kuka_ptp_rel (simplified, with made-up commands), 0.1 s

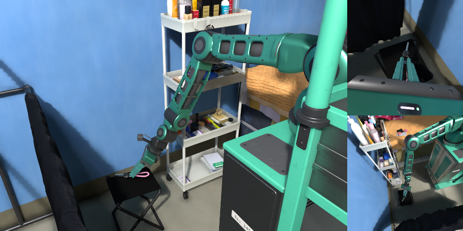R joints -4 92 17 79 -12 -13 125, 895 258 318, 34 49 -80, 82 -58 0, 12. Camera -136 613 1201, 77 -43 -48, -50 -87 -2

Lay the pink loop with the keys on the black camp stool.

PTP_REL {A1 -0.04, A2 0.39, A3 0.00, A4 -0.52, A5 -0.02, A6 0.16, A7 -0.04}
GRIP(0.0)
